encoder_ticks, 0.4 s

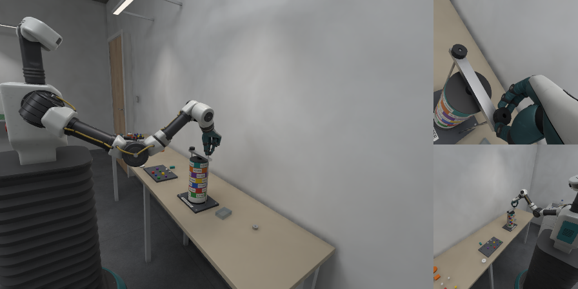R joints 55 20 78 36 -100 -26, 619 -321 308, 0 0 -100, 87 50 0, 20, tips 15 30 124, 24 64 125, 6 66 125, -10 43 56, -22 42 51. Torso joints 405. Base. Camera 56 -1110 609, 59 76 -26, 80 -60 7
2671,2270,2931,2459,910,1752,20,15,30,124,24,64,125,6,66,125,-10,43,56,-22,42,51,405,0,0,2048

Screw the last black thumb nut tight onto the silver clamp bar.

2668,2269,2927,2457,916,1749,6,17,51,116,22,53,121,6,54,120,-10,43,56,-21,42,51,405,0,0,2048
